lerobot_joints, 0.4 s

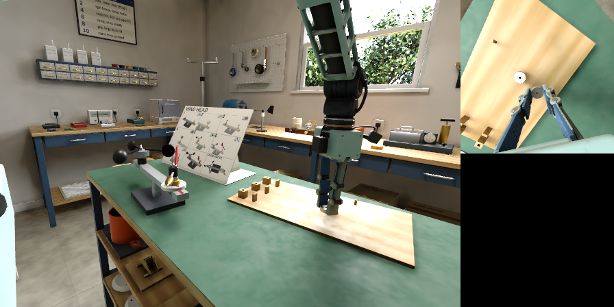R joints 15 58 16 71 -17 54 -143, 645 -65 56, 0 0 -100, -56 -83 0, 28. Torso joints 456. Base. Camera 122 -257 294, 68 70 -23, 72 -69 2
{"j1.pos": 14.9, "j2.pos": 57.6, "j3.pos": 15.8, "j4.pos": 70.5, "j5.pos": -16.5, "j6.pos": 54.2, "j7.pos": -142.5, "grip.pos": 21, "t1.pos": 456.0, "forward.pos": 0.0, "left.pos": 0.0, "turn_left.pos": 0.0}

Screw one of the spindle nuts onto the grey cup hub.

{"j1.pos": 14.5, "j2.pos": 49.5, "j3.pos": 16.2, "j4.pos": 70.0, "j5.pos": -13.9, "j6.pos": 62.8, "j7.pos": -143.3, "grip.pos": 13, "t1.pos": 455.7, "forward.pos": 0.0, "left.pos": 0.0, "turn_left.pos": 0.0}
